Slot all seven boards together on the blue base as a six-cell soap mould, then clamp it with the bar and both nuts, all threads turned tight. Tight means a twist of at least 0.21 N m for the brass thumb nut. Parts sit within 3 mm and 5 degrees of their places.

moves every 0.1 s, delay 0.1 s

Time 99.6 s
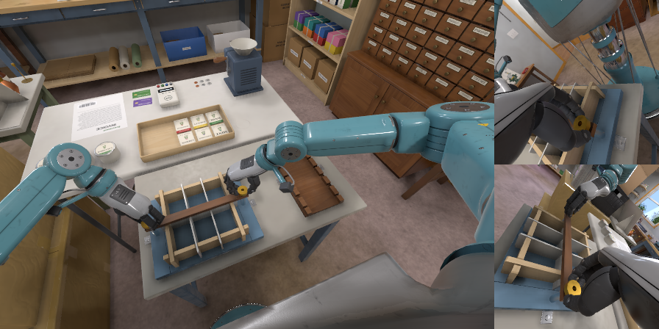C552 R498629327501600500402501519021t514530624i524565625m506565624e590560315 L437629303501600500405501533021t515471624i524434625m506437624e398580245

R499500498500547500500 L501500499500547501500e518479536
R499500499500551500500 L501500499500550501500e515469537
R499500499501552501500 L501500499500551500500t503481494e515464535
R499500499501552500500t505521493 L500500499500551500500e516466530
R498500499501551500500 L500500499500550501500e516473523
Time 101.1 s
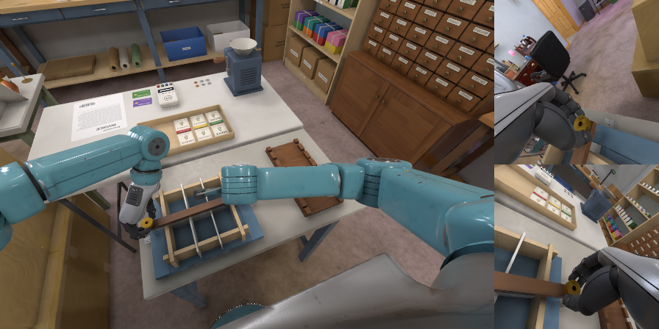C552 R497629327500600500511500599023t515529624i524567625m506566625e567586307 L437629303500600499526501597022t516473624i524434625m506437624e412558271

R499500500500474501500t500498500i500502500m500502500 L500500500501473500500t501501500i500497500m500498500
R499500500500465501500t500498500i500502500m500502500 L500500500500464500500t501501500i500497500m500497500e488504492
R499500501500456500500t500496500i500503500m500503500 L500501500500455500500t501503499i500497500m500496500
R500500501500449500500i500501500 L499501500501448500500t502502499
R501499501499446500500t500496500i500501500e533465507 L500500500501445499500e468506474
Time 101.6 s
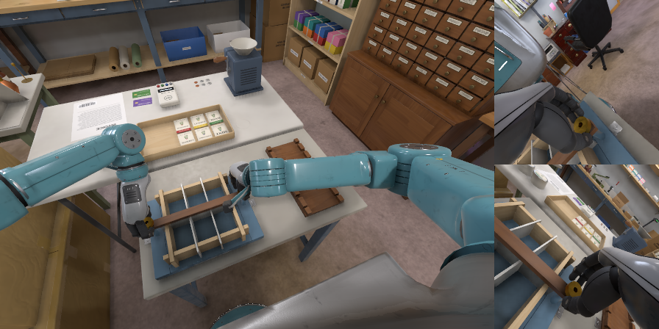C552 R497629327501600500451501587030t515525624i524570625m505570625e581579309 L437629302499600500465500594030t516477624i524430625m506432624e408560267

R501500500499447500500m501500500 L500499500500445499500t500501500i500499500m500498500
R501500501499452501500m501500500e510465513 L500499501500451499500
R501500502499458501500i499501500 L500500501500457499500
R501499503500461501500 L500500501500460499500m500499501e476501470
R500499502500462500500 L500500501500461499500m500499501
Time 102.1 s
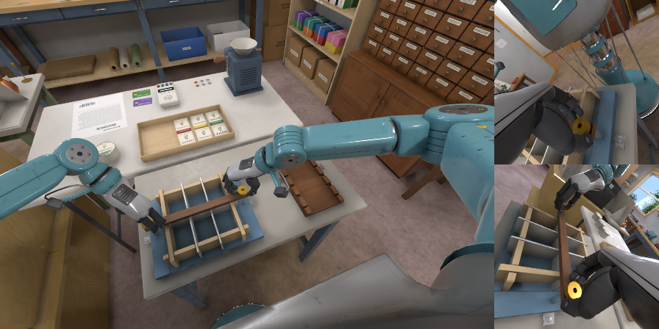C552 R497629327501600500401501516034t515522624i524571625m506571625e590561315 L437629303500600500405500531034t516478624i524429625m506430624e392563252

R500500501500462500500 L499500501501461500500t499500500
R500500500499461500500 L499500500501461500500m500499500
R500499499499459500500 L500499500501459500500
R500499499499457500500 L500500500500457499500e485492476
R500500499500457500500 L500500500500458499500e490497478
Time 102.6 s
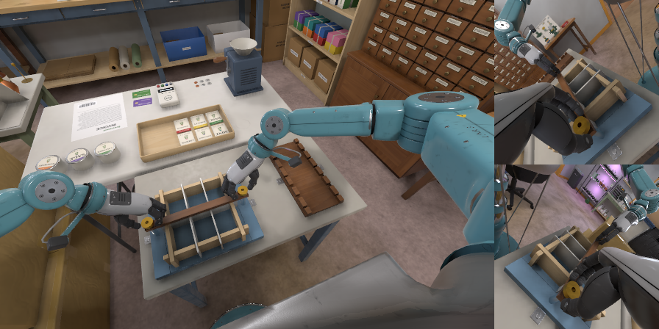C552 R498628328501600500416501446034t515522624i523571625m506571625e581559320 L437629303499600500409499459034t515478624i524429625m506428625e382562237

R499500500500458500500 L501500500500459499500e497514477
R500500500500458500500 L501500500500458499500e505531475
R501501500500453500500 L500500501500453500500e515544476
R501500500501448500500 L498499502501448501500
R501500499501446499500e451492501 L497500501501444501500
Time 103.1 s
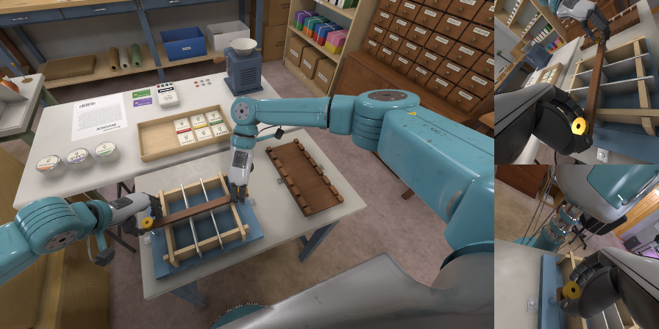C552 R498629327499600500482499402034t515522624i523571625m506571625e561560323 L437629303500600499467499406035t515478624i524429625m506428625e382573225

R501500500501445499500 L498500501501444501500
R501500501501445499500e462491497 L499500501500444501500
R501501501501447499500 L499500500500446501500
R501500502501455499500 L500500499500454501500
R500500501501466500500 L500501499499466501500
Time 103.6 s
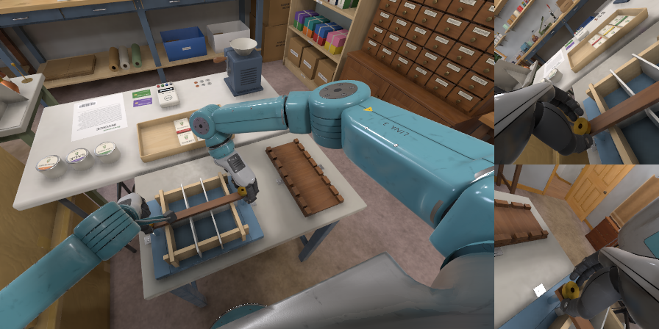C552 R498629327499600499572500431034t515522624i523571625m506571625e540557322 L436628303501600501562500421035t515478624i524429625m506428625e399591229

R500500501501481500500 L500501499499481501500
hold
hold
hold
Rt500503500i500497500m500498500 Lt500498500i500502500m500503500
Rt500505500i500495500m500496500 Lt500496500i500504500m500505500
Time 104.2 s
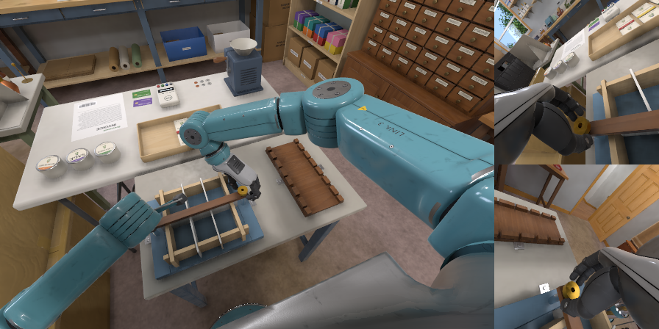C552 R498629328500600500586500450034t515522624i523571625m506571625e537555321 L436629303500600500578501438034t515478624i524429625m506428625e408596234

Rt500505500i500495500
Rt500504500i500495500m500496500 Lt500500501i500504500m500505500
Rt500501500i500499500m500501501 Li500499500m501500500
Rt501510498i500496499m500497499 Lt501491498i499503499m500503498
Rt502524492i499490496m500491496 Lt502475493i499511497m499510496
Rt504535485i498484494m499485493 Lt504464486i498517495m499516493
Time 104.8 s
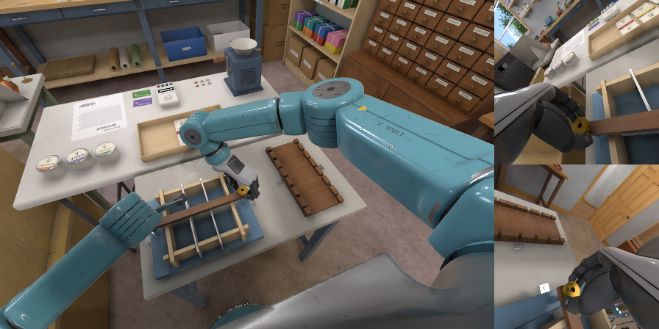C552 R498629328500600500586500450026t515525625i524566626m506567625e537555321 L436629303500600500578500438028t515477625i524433625m507434625e408596234

Rt503533487 Lt503465486i498515495m499515494
Rt503533487i498484495m499486495 Lt503465485i498515495m499515494
Rt503532487m500487495 Lt503466486
R501500499500501500500t503529489i497487496m500489496 L499499500500501500500t502469488i498513496m500514495
R501500499500503500500t502525491i497490497m500492497 L499500500500503500500t502474491i498510497m501511496
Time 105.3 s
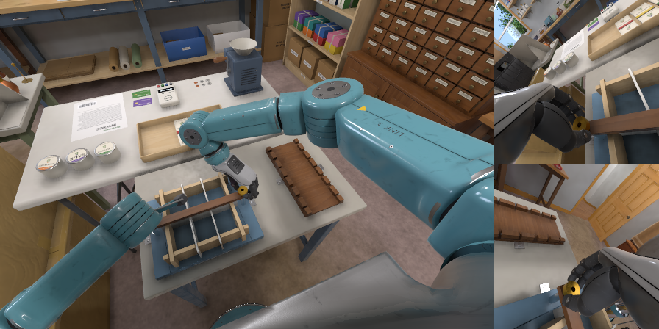C552 R498629328499600500586501449020t515528624i525563625m506563624e537556321 L436629303500600500578500438020t516472624i524437624m505437624e408596234

R501500499500507500500t502520494i498492498m500494498e501498501 L499500501500507500500t501479493i499508498m501509497
R501500499500514499500t501516495i499493498m501496498 L499500501500514500500t500483495i499506498m500507497
R501500499500524499500t501514496i499494498m501497499 L499500501500524500500t499487496i499504499m500505498
R500500499499533500500t501512497i499495499m500497499 L500500501500533500500t499489497i499503499m500504498e469483485
R500500499499542501500t502511497i499496499m500497499 L500500501500541500500t499490497i500502499m500503499
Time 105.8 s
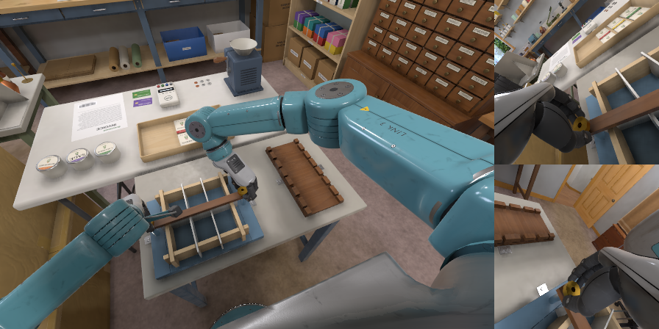C552 R498629328500600501569500428022t515527624i524564625m506565624e538556322 L436629303500600500558500419022t516474624i523437625m506437624e403593231

R500501499500548500500t502514497i499495499m500496499e529505504 L500500500500548500500t500486497i500504499m500504499
R500501499500550500500t502515496i498494498 L500500500500551499500t501479494i499507498m500508497
R500500499500550500500t502517495i498493498m500495498 L501500500500551499500t502473491i498510497m500511496
R500500499499550500500e544503500 L501500500500549499500t501474491i498511497
R499501499499549501500 L501500500500548499500
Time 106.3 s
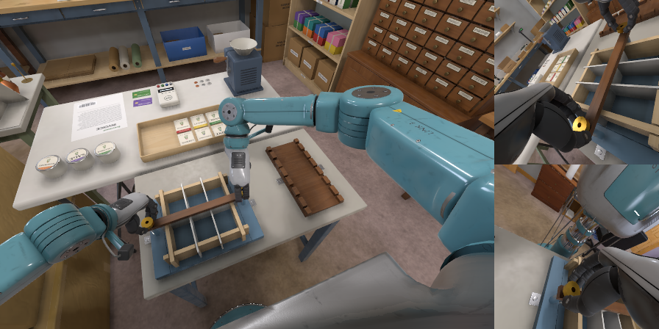C552 R498628328500600501498501400022t515527624i524564625m506565624e554559323 L437629303499600500483500401021t516473624i523437625m506437624e386579223

R499501499500547501500m500494498 L500500500500547499500t501476492i499510497e488471516
R499500499500545501500t503518495i499492498 L500500500500545499500t501479494i499508498m499509497
R499500500499545501500t503519494e539495493 L500500500500544499500t501482495i499507498m499508497
R499500500500546501500 L500500500500546499500t500485496i499505499m500507498
R500501500500544500500 L501500500500545500500t500488497i500504499m500506498
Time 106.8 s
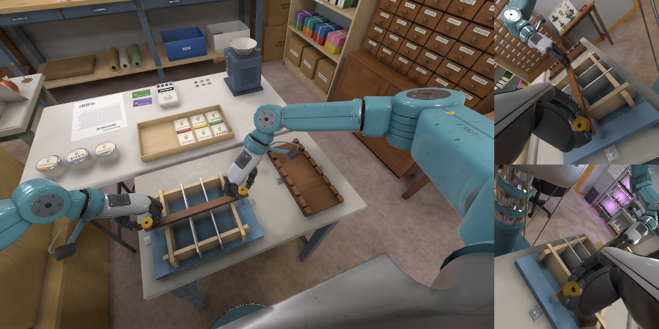C552 R497629328501600501418501443021t515528624i524564625m507564624e576558321 L437629303500600500411500455021t516473624i523437625m506437625e381567231

R500501500500540500500t502518495 L501500500500541500500t499489497m500505498
R499501500500537500500 L501500500499538500500t499490498i500503499
R499501500500536501500t502516495 L501500500499536500500
R500501500499535501500 L501501499500535500500t499489497i499504499
R500501500499535500500t503516496i498494498m499495499 L500500499500536501500t500488497
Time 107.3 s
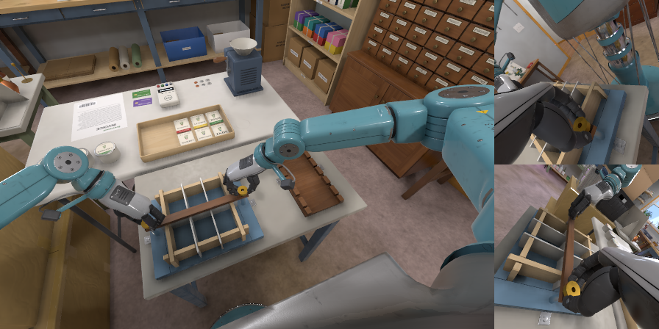C552 R497629328501600500401501511021t514527624i524563625m507564624e588555318 L437629303501600500403501525022t516474625i524437625m506437625e390568246

R500501500500541500500 L500500499500541501500t500487497e524492532
R500501501501547500500 L501501499500547501500t500486497i499505499m500506498
R500501501501550500500 L500501499500550501500t500486496e530489532
R500501502500551500500 L500500499499551501500
R500501502500552500500 L500500500500551501500t499487496i500504498m500505498
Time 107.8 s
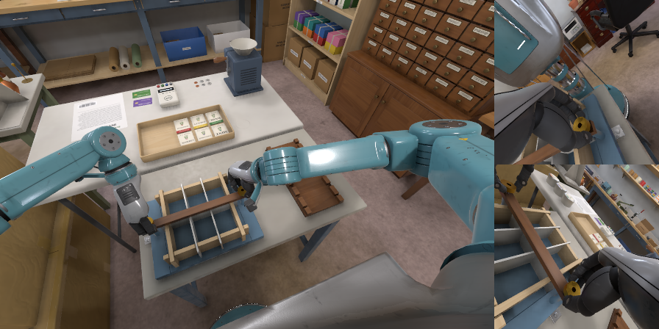C552 R497629328500600499432500573021t514528624i523564625m506565625e587568313 L437629303501600501444500583022t516474625i523437625m506437625e402564262

R500501501501551499500 L500501500500550501500e520487519
R501500501501544498500t503515496 L500500499500543502500
R501500501500534499500 L500500499500534502500t500483496i499506499m499507498
R501501501500521499500 L500500500500520501500t501476493i498509498m499510496
Lt501475492i498510497m499511495
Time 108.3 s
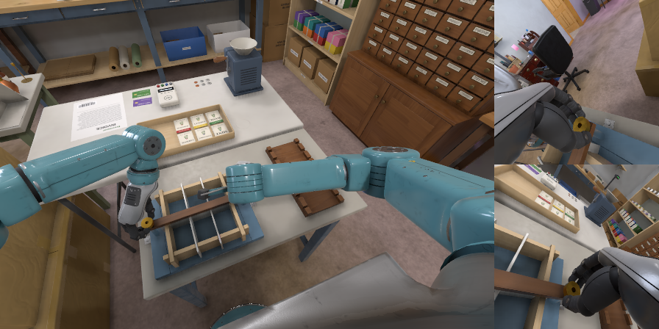C552 R498628328499600500510501599022t515528624i523564625m505564625e570582310 L437629302500600500525500597021t516473624i524437625m506437625e411559270

Lt500478493i498509497m500510496
Lt499482495i499507498m500508497
L500500499500500500500t499485496i499505498m500507497
R500500501e499508493 Lt499486497i499504499m500506498
Re498520482 Lt499488497m500505498
Re497527474 Lt499488497i500503499
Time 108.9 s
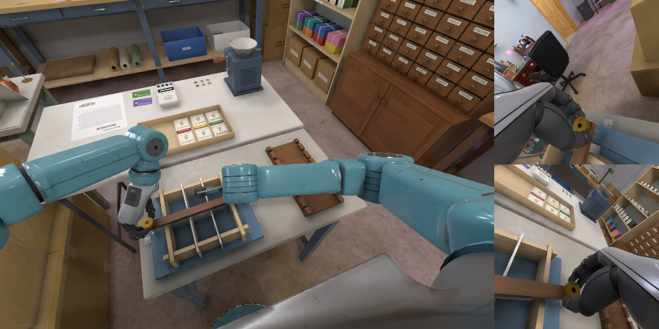C552 R497629328499600500514500599022t515527624i523564625m505564625e568584309 L436629302500600500528500596022t516474625i523437625m506437625e412559270

Re495528471 Lt498489497m500504498
Re492527469 Lt498490497
Re490526468
Re488524467 Lt499486497i499504499m500506498
Re486521466 Lt500480495i499507498m500508497
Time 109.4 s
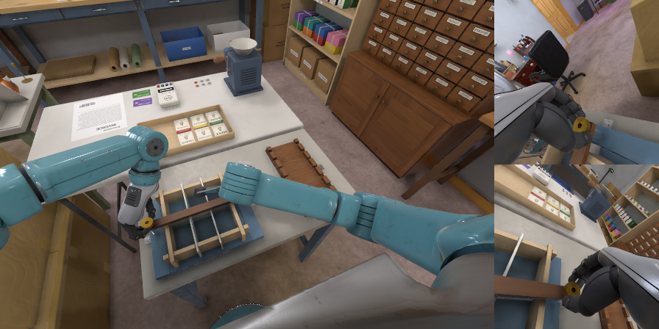C552 R497629328499600500514500599022t515527624i523564625m505564625e565598294 L436629303500600500528500596022t516474624i524437625m506437624e412559270

Re489513476 Lt500477493i498508497m500510496
Lt500479493m499509496
Lt500482495i499506498m499508497
Rt503514496i500495498m501496498 Lt500483495
hold
Rt502510498i499496499m500497499 Lt500488497i499504499m500505498
R501500500499499499500t500503500i499499500m499499500 L500500499500499500500t500497500i500501500m500502500
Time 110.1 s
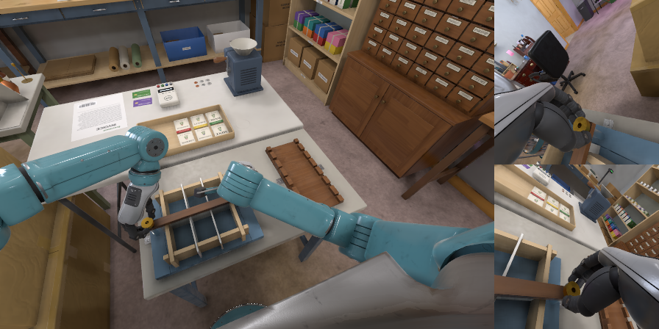C552 R497629328499600500514500599022t515527624i524563625m506565625e561604284 L436629303500600500528500596021t516473624i524437625m506437624e412559270

R501500500499497499500t500499500i499501500m499500500 L500500499500497500500t500501500i500499500m500499500
R500501500500490499500t500499500i500501500m500501500 L500500500500490500500t500501500i500499500m500499500
R500501500500482500500t500499500i500502500m500502500 L500500500500482500500t500501500i500498500m500498500e497500499
R501501500499473500500t500498500i500503500m500503500 L501500500500473500500t500501500i500497500m500497500
R500501500499465500500t500496499i500505500m500505500 L501500500500465500500t500504499i500495500m500494500
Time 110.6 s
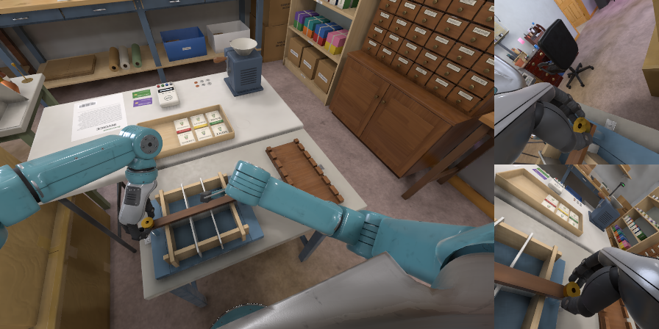C552 R497629328500600500499500600026t515525625i523565625m505566625e565603285 L436629302500600500514500599026t515476625i524436625m506435625e411559270

R500501500500455500500i500505500 L500501500500456500500t500503499i500495500
R500500499500448500500m501503500 L500500501500449500500t500501500e475506481
R500500499499446500500t500500501i501502500 L500500501500446500500i500497500m500498500
R500500499499445500500 L500500501500445499500
R500500499499445500500t500501500 L500500500500445499500e465504463
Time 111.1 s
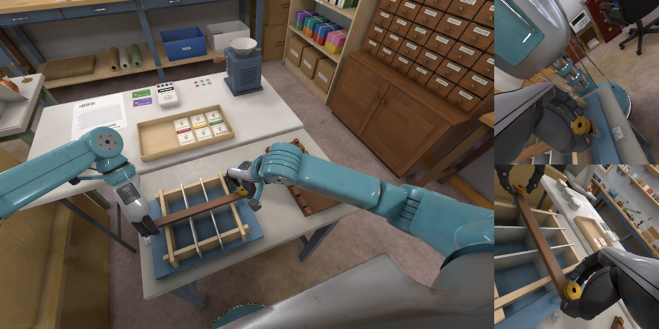C552 R497629328501600500419501559035t515521624i524572625m506571625e585592294 L437629303499600500429500570034t515478624i524429625m506429625e401562261

R501500500499445501500 L500500500500446499500i500500501
R501500501499445501500 L500500501501446500500
R500499501499446501500 L500500501501446500500
R499499499499450500500 L500500500501450499500e478494465
R500499499499454500500 L500500500501455499500
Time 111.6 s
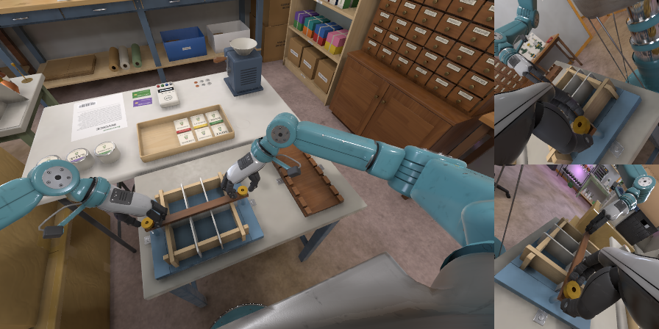C552 R497629328500600501406501465034t515522624i524572625m506571625e584580307 L437629303499600499403499477035t515478625i524429626m506428625e384563241

R500500499499456500500 L500500500501458500500
R500500499499458500500 L501500499500459499500e495511476
R500499500500459500500 L502499499500459499500e503529474
R500500500501454500500 L501500500500454500500e513544475
R501500500500449499500 L499500501501448501500
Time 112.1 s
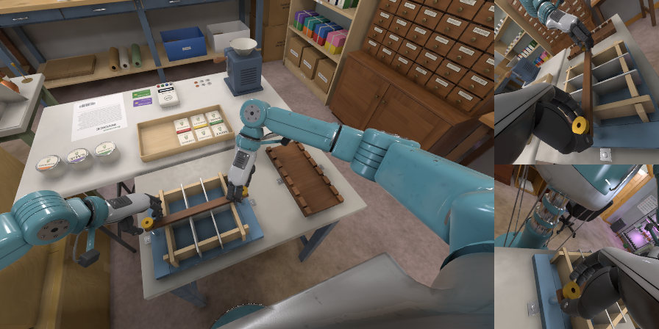C552 R498629327499600500461500408034t515522624i524572625m506571625e566576315 L437629303500600499447499415035t515478625i524429626m506428625e380567228

R501500500500446499500e455483508 L498500501501445501500
R500499500501445499500e460474509 L499499502501445500500e532538505
R500500500501445500500e465466510 L499499501501445500500
R501500501500447499500e471470507 L500500499500445501500
R501500501500454499500e479479503 L500500499500452501500
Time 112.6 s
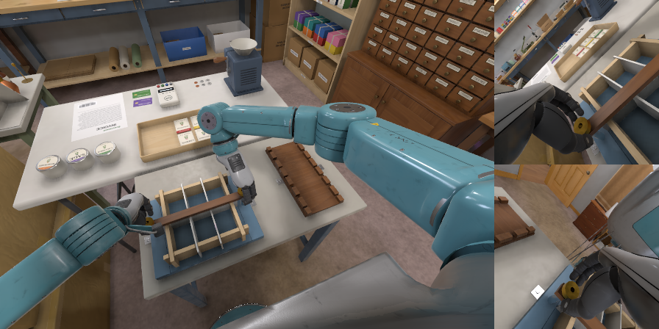C552 R498629327499600500556501417034t515522624i524572625m506571625e545565320 L436629304501600501543500410035t515478625i524429626m506428625e394588226

R500500500500463500500e486484502 L501501499499463501500
R500499500500479500500 L501500500499479501500
R500500500500493500500 L501500499499492501500
R500501500500499500500
hold
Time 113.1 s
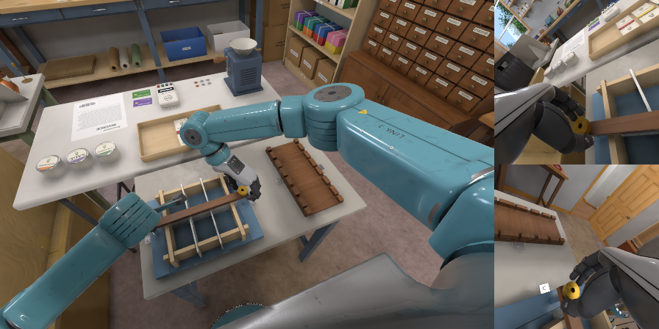C552 R498629327500600500587500450034t515522624i524572625m506571625e538557321 L436629303500600501579500438035t515478625i524429626m506428625e408596234

Rt500502500i500499500m500498500 Lt500497500i500504500m500501501
Rt500504500i500496500m500496500 Lt500494500i500507500m500504501
Rt500504500m500496500 Lm500505500
Rt500499500i500496500m500496500 Lt500499500m500506500
Ri500496500m500496500 Lt500492498i499504499m500503499
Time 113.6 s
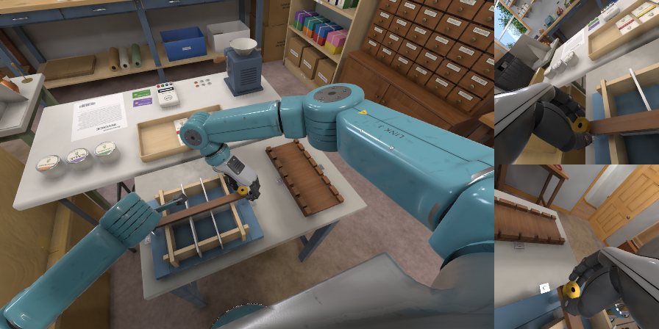C552 R498629327500600500586500450029t515524624i524568625m506567625e538557321 L436629303500600500578500438026t515475625i524435626m506432626e408596234

Rt500503500i499500500m500499500 Lt501483495i499508497m500506497
Rt501515497i499495499m500495498 Lt502476492i498511496m500508496
Rt503528492i498489497m499490496 Lt503476492i498512496m500508497
Rt504537485i498484494m499485493 Lt503474491i498514496m500508497
hold
